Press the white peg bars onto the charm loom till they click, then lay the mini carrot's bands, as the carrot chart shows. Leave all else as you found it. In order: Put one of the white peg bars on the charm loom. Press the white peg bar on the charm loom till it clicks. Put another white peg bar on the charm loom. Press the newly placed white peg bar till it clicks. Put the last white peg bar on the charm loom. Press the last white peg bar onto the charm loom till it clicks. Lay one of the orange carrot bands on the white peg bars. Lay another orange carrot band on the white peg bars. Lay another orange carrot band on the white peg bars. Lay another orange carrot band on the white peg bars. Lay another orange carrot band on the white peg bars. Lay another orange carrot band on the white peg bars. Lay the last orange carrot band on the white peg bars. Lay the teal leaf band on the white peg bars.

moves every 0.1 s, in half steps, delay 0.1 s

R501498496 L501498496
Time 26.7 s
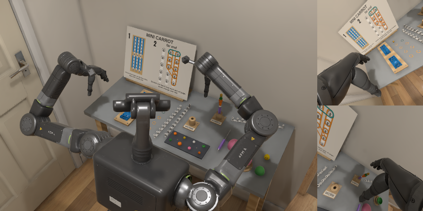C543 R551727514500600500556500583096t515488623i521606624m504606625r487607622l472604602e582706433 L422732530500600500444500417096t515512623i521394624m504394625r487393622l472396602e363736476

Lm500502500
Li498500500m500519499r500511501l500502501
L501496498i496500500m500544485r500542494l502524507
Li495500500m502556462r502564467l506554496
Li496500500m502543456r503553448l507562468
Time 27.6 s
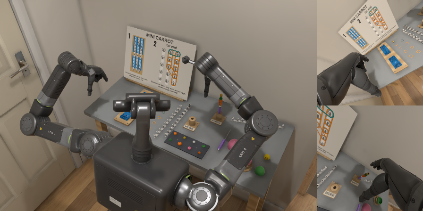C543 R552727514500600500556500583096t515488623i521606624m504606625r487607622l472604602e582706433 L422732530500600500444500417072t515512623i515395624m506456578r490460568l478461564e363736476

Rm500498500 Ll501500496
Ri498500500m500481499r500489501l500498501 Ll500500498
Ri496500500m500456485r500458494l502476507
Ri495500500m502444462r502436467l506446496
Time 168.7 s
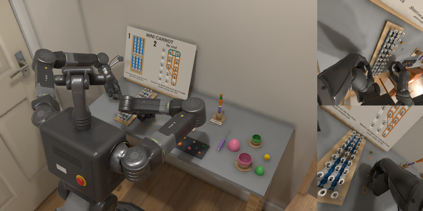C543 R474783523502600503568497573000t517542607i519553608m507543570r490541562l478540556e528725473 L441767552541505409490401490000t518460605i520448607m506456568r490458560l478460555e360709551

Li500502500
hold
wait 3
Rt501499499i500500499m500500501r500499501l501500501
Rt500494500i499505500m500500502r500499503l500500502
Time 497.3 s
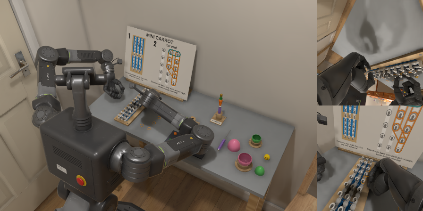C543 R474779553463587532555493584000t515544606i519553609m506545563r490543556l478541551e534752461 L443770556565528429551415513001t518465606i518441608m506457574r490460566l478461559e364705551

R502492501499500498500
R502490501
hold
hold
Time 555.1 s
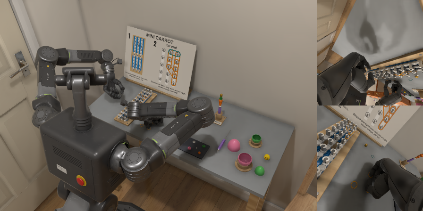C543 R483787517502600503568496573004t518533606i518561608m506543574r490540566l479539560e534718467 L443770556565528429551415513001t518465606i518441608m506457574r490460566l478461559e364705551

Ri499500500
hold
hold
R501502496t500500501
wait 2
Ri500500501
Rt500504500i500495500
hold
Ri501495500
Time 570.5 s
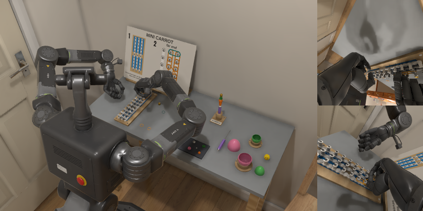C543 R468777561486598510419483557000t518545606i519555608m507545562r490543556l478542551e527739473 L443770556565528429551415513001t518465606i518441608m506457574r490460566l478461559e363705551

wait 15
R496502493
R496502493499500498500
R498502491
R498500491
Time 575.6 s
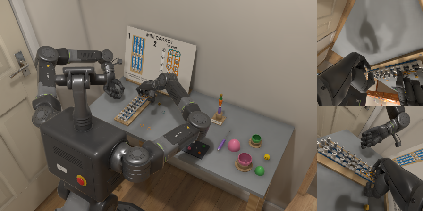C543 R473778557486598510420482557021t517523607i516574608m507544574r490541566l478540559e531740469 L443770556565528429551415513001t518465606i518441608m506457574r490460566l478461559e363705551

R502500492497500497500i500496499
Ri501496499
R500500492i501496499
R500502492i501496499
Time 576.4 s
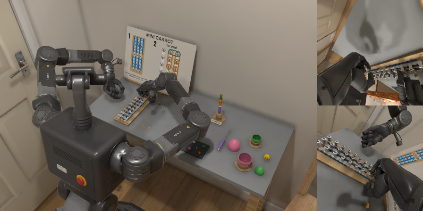C543 R474779556488599509419485557020t517523607i517571608m507544574r490540566l479539560e531740469 L443770556565528429551415513001t518465606i518441608m506457574r490460566l478461559e363705551

R500500492
hold
Ri501495498
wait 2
Ri501495498
hold
R500500492500500500500
hold
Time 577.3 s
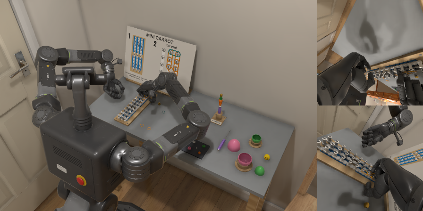C543 R474779556488599508419486557019t516523607i517571608m507544574r490540566l479539560e531740469 L443770556565528429551415513001t518465606i518441608m506457574r490460566l478461559e363705551

Ri501494498
R500502494
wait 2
Ri501495498
hold
R498500493497500497500
R497498495495500495500
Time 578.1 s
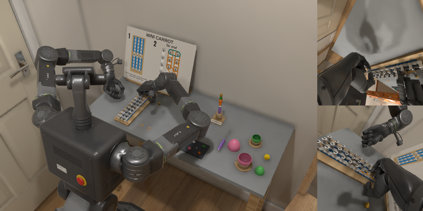C543 R474779556488599509419485557019t516523607i517570608m507544574r490540566l479539560e531740469 L443770556565528429551415513001t518465606i518441608m506457574r490460566l478461559e363705551

R495498496494498492500
R495498496492498492500i501496498
R495498496494498492500
R493498496494500492500
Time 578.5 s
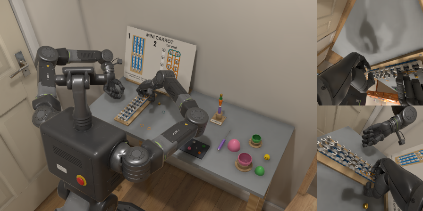C543 R473778557493600505419492558018t516523607i517569607m507544574r490540566l479539560e529738471 L443770556565528429551415513001t518465606i518441608m506457574r490460566l478461559e363705551

R493498496496500493500
R493496496495500495500
R493498496497498495500i500499500
R492498498497498495500
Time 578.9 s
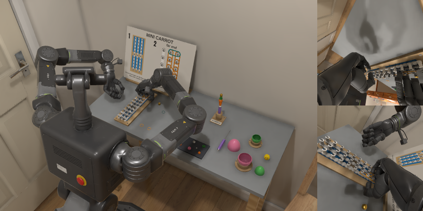C543 R472778557497600502419496558018t516523607i517568607m507544574r490540566l479539560e528735473 L443770556565528429551415513001t518465606i518441608m506457574r490460566l478461559e363705551

R492498498
R493498496497500497500i500499500
R493498496497500497500i500500499
R490498497497500497500i500501500
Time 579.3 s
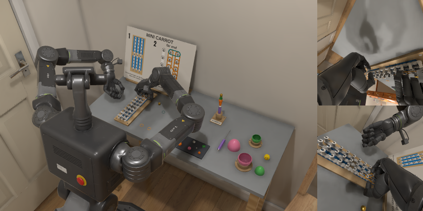C543 R472778558499600501418499558018t516523607i517568607m507544574r490540566l479539560e526734475 L443770556565528429551415513001t518465606i518441608m506457574r490460566l478461559e363705551

R490498497497498497500e489490511
R490498497497498497500
R492496498
R490498497499500498500
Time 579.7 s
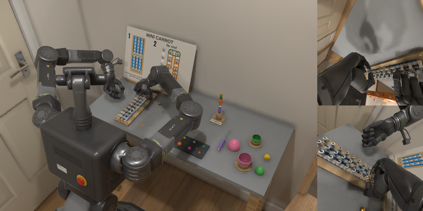C543 R471778558501600499418501558018t516523607i517569607m507544574r490540566l479539560e524733477 L443770556565528429551415513001t518465606i518441608m506457574r490460566l478461559e363705551

R490498497i500501500
R490498497
R490496497498498499500
R490496497i500502501
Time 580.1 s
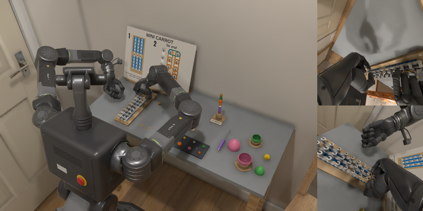C543 R470778559502600499419502558018t516523607i517569607m507544574r490540566l479539560e523732477 L443770556565528429551415513001t518465606i518441608m506457574r490460566l478461559e363705551

R490498497
R490498497
R490498497499500498500
R490496497i500503501
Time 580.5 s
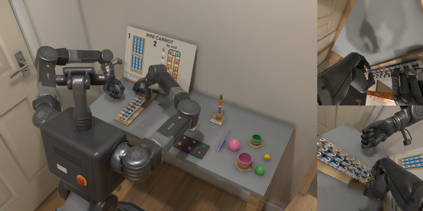C543 R469778560502600498418503558018t516523607i517569608m507544574r490540566l479539560e522732478 L443770556565528429551415513001t518465606i518441608m506457574r490460566l478461559e363705551

R490496499
R488498499
R488498499
R488498497t501501500
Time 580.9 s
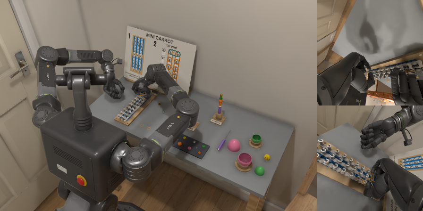C543 R468778560503600498419504558019t516523607i517569608m507544574r490540566l479539560e521732479 L443770556565528429551415513001t518465606i518441608m506457574r490460566l478461559e363705551

R490496497
Ri500504501
hold
Ri500505500
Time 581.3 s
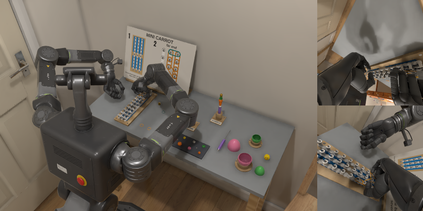C543 R468777561503600498419504558018t517524607i517569607m507544574r490540566l479539560e520731480 L443770556565528429551415513001t518465606i518441608m506457574r490460566l478461559e363705551

hold
Rt500500499
Ri499505501
hold
hold
Rt500500501i499505502
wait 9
Ri500505501
Rt501499499
hold
hold
hold
hold
Rt500500501
hold
Ri499505502
hold
Rt501501500
hold
hold
Ri500505501
hold
hold
hold
Ri500504500
hold
hold
hold
hold
hold
hold
hold
Ri500505502
Ri499505502
hold
hold
hold
hold
hold
hold
R491498495i500504501
R490498497500498500500
R488498497t501500500
R488498497
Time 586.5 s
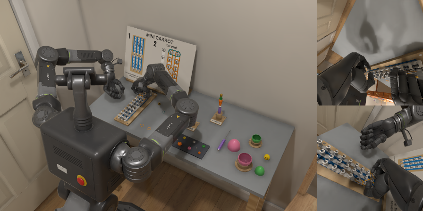C543 R467777561503600498418504558018t517524607i517570608m507544574r490540566l479539560e520731480 L443770556565528429551415513001t518465606i518441608m506457574r490460566l478461559e363705551

R488498497499496502500
R488498499
R488498499
R488496499500498500500
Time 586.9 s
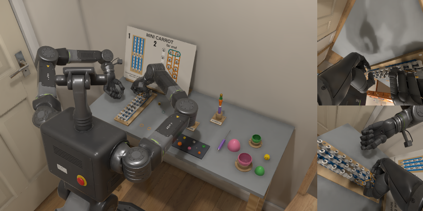C543 R467777561503600498417503556018t517523607i517569608m507544574r490540566l479539560e520732480 L443770556565528429551415513001t518465606i518441608m506457574r490460566l478461559e363705551

R488496499t500500499
R488496499
R488496499499496502500t499500500i499507501
R488496499
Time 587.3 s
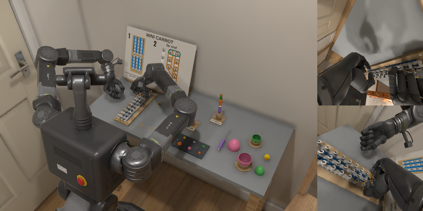C543 R466777562503600498417503556018t518524606i517569607m507544574r490540566l479539560e519732481 L443770556565528429551415513001t518465606i518441608m506457574r490460566l478461559e363705551

R492498498500498500500i500502500
Ri501497499
Ri500495499
hold
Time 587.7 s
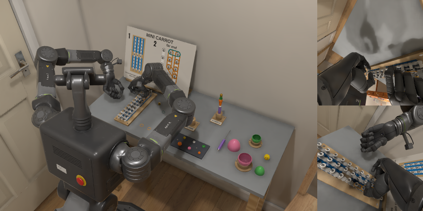C543 R464777562502600498416503554020t517524606i517574608m507544574r490540566l479539560e518732481 L442770556565528429551415513001t518465606i518441608m506457574r490460566l478461559e363705551

Ri500498500
hold
Rt500499501
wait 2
R503492497501500502500t500498501
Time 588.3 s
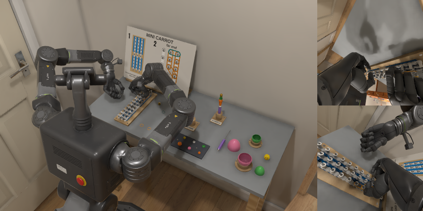C543 R464777562502600498416503555017t517525606i517570608m507544574r490540566l479539560e518732481 L443770556565528429551415513001t518465606i518441608m506457574r490460566l478461559e363705551

R507486496505500505500
R514484495506502508500
R519490497507502510500t500500499
R521494498507502510500
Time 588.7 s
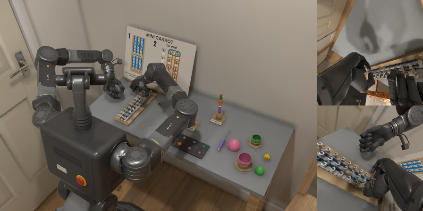C543 R466775562498600501417498555019t517523607i517570608m507544574r490540566l479539560e520733480 L443770556565528429551415513001t518465606i518441608m506457574r490460566l478461559e364705551

R523498498507502510500
R521496500507502510500
R523498498507502510500
R521500498507502510500
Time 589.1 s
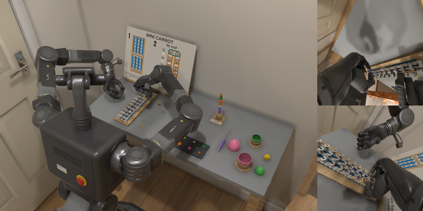C543 R470775562491599506418489556019t517523606i517570608m507544574r490540566l479539560e524736477 L443770556565528429551415513001t518465606i518441608m506457574r490460566l478461559e363705551

R521500498507504510500
R517506498506502510500
R515510498506500510500
R509508498
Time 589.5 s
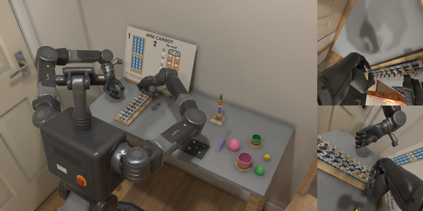C543 R474776562485598510420482557019t517523606i517570608m507544574r490540566l479539560e527740473 L443770556565528429551415513001t518465606i518441608m506457574r490460566l478461559e363705551

Re501500498
R501496498
hold
hold
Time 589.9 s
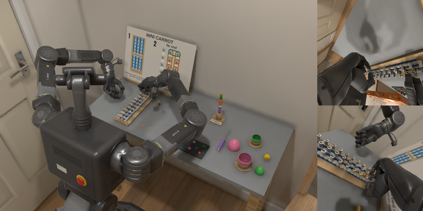C543 R475777563483598512420479556019t517523606i517570608m507544574r490540566l479539560e528741472 L443770556565528429551415513001t518465606i518441608m506457574r490460566l478461559e363705551

hold
R501500498
R499504498
R499506498
R499506498
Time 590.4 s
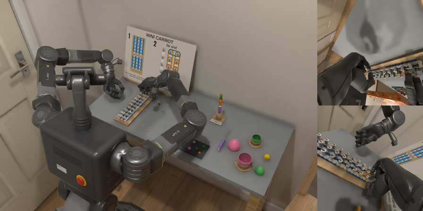C543 R474778563483598512420479556019t517523606i517570608m507544574r490540566l479539560e528741472 L443770556565528429551415513001t518465606i518441608m506457574r490460566l478461559e364705551

R501506498
R501506498
R501504498
hold
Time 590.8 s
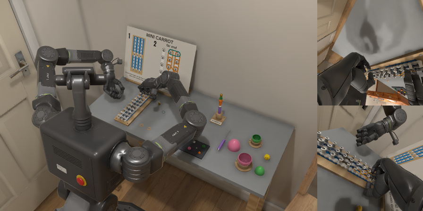C543 R474779563483598512420479556019t517523606i517570608m507544574r490540566l479539560e527742472 L443770556565528429551415513001t518465606i518441608m506457574r490460566l478461559e364705551

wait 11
Ri500501500
hold
hold
hold
hold
hold
hold
Ri500499500
hold
R499498498502500501500
R499500498503500503500
R501500498505498505500
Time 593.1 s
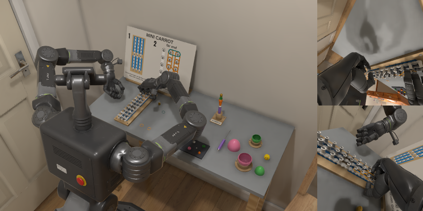C543 R474780563483598512420479556019t517523606i517570607m507544574r490540566l479539560e527742472 L443770556565528429551415513001t518465606i518441608m506457574r490460566l478461559e364705551

R501502498504498507500i499500501
R501500498503498505500
hold
Ri500501500
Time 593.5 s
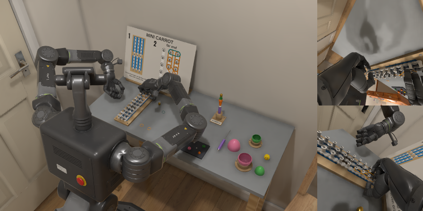C543 R474780563479597514420474554019t517523606i517570608m507544574r490540566l479539560e527745471 L443770556565528429551415513001t518465606i518441608m506457574r490460566l478461559e364705551

hold
hold
hold
hold
hold
hold
hold
hold
hold
Ri499501500
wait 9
Ri500500499
hold
R501494496t500504500i500496500
R501484496t501510501i501490501
R501474498t500501500i500499500
R499468498t500503499i500497498m500500497r500501498l500501498
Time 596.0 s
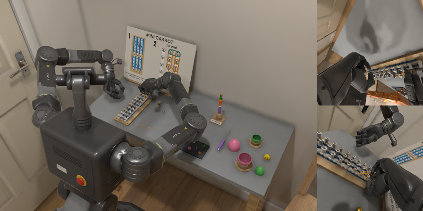C543 R474778563479597514420474554011t517529607i517565608m507544574r490540566l479539560e528744471 L443770556565528429551415513001t518465606i518441608m506457574r490460566l478461559e363705551

R499468496t500504498i501497498r500500497l501500497
R500470494500504500500m500500497l501500497
R501476488498510499500t500500501i500498502m499500502r500500502l500500502
R502484478496518499500t500499501i499502501
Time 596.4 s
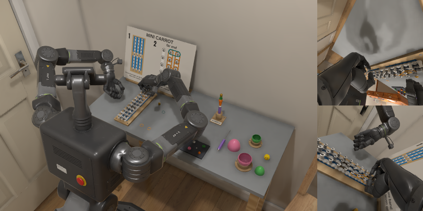C543 R474773562479597514421475556006t517532605i518562606m507544571r490540563l479539557e528742471 L443770556565528429551415513001t518465606i518441608m506457574r490460566l478461559e363705551

R500492469495526496500t500499500i500499500m500500502r500500501l500500502e533474472
R501496461493534496500t500502500i500498500m500500501r500500501l500500501
R501494459491538495500t500501500i500498500r499500500
R502494457490540497500t500500501i500500501
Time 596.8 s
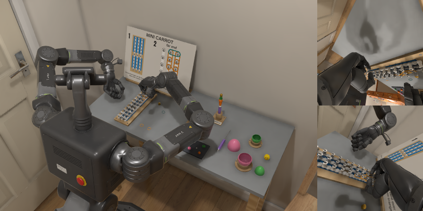C543 R474772557484598514433479571006t517532606i518562607m506544574r490540566l479539560e534737466 L443770556565528429551415513001t518465606i518441608m506457574r490460566l478461559e363705551

R501494459491540495500t501500500i500499500
R501496459491540495500t501503499i501497499m500500498r500500498l500500498
R501496459491540495500t500499500i500499500m500500501r501500500l501500500
R501496459490540497500t500502499i500498499m500500499r500500499l500500499
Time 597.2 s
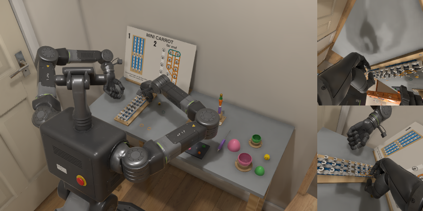C543 R475771549491599511454486588004t518533606i518560607m506543573r490540565l478539559e539729461 L443770556565528429551415513001t518465606i518441608m506457574r490460566l478461559e363705551

R499496458488538497500t499500501i499501501m500500501r500500501l500500501
R501496459489538495500e500476500
R501496459489540495500e497474503
R501494459491540495500
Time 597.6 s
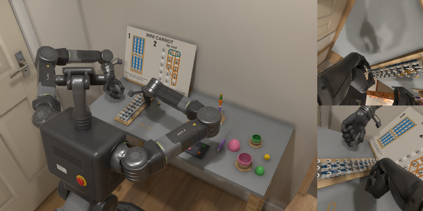C543 R475771541496600506479493597004t517533606i518561608m506543574r490540566l478539560e541725459 L443770556565528429551415513001t518465606i518441608m506457574r490460566l478461559e364705551

R502496457491540495500
R502500457493540496500
R501504452495540496500
R501510451498540499500
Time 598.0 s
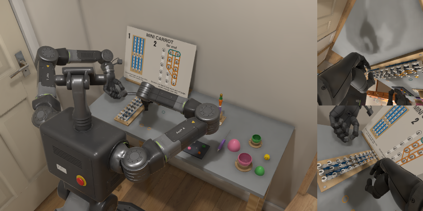C543 R476771532500600502506498600004t517533607i518561608m506543574r490540566l478539560e540721460 L443770556565528429551415513001t518465606i518441608m506457574r490460566l478461559e364705551

R502514449500540500500
R502516447501540498500e493500510
R502516447501540498500e490500514
R502516447501540498500e489504516
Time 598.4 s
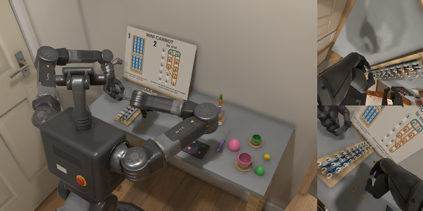C543 R476774522501600502533498594004t517533607i518561608m506543574r490540566l478539560e539722462 L443770556565528429551415513001t518465606i518441608m506457574r490460566l478461559e364705551

R502516447500540500500e487512517
R502516447501540498500e484508520
R503514451501538498500e484492520
R501512459501532498500e482478520
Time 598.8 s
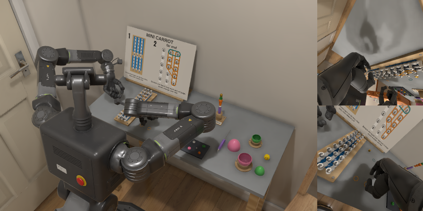C543 R477777512502600503558497582004t517533607i518561608m506543574r490540566l478539560e537723465 L443770556565528429551415513001t518465606i518441608m506457574r490460566l478461559e364705551

R502508469500524500500e486474515
R500504484500512500500e492484508
hold
hold
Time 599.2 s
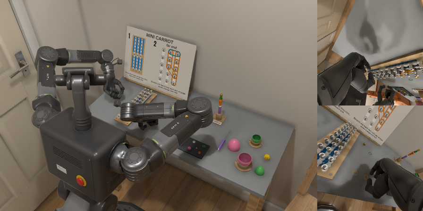C543 R477779508502600503568496573004t517533607i518561608m506543574r490540566l478539560e534719468 L443770556565528429551415513001t518465606i518441608m506457574r490460566l478461559e364705551

hold
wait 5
R499510498e497500503
R499522498e495498505
R499528498e494496507
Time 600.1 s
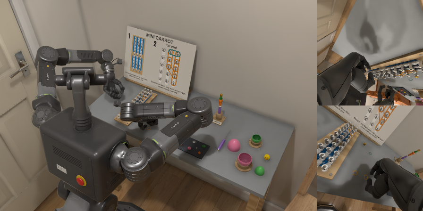C543 R477780508502600503568496573004t517533607i518561608m506543574r490540566l478539560e533719468 L443770556565528429551415513001t518465606i518441608m506457574r490460566l478461559e364705551

R501524496e495496505
R501518496e497500503
R501510498
R501508498
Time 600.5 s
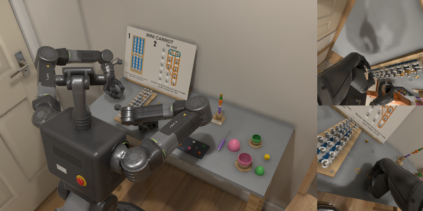C543 R477785508503600503568496573004t517533607i518561608m506543574r490540566l478539560e532719469 L443770556565528429551415513001t518465606i518441608m506457574r490460566l478461559e364705551

R501508498
R501506498
R501506498
hold
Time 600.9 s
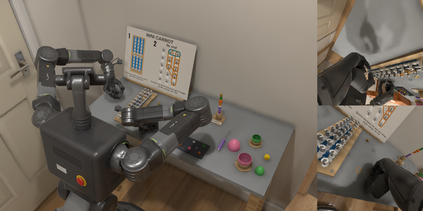C543 R477787508503600503568496573004t517533606i518561608m506543574r490540566l478539560e532720469 L443770556565528429551415513001t518465606i518441608m506457574r490460566l478461559e364705551

hold
Ri500499500
hold
Rt501500501
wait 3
R499502496t501499501
R499500496
hold
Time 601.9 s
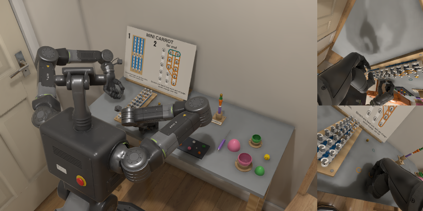C543 R477787508502600503568496573004t517533606i518561608m506543574r490540566l478539560e532720469 L443770556565528429551415513001t518465606i518441608m506457574r490460566l478461559e364705551

Ri500499501
hold
hold
Rt500499501
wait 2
Rt500504500i501494500
hold
Rt500504500
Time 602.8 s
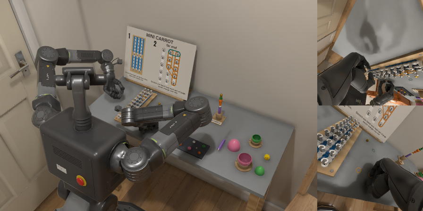C543 R477786508503600503568496573003t518533607i518560608m506543574r490540566l478539560e532720469 L443770556565528429551415513001t518465606i518441608m506457574r490460566l478461559e364705551

Ri501495500
Ri500495500
Rt499502500i500495500
Rt499502500i500495499
